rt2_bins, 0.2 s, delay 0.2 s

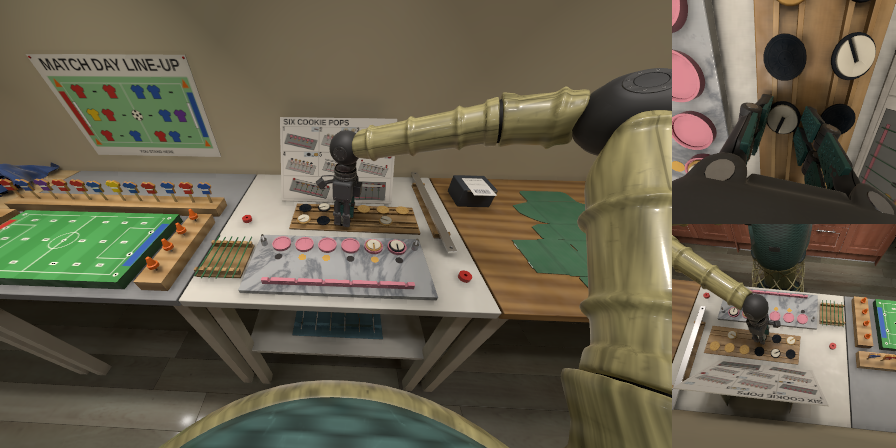R 711 0 38, 0 0 -100, 97 -26 1, 40. Camera 134 3 503, 75 3 -66, 4 -100 0

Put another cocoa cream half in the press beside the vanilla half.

0 128 128 128 128 128 128 137
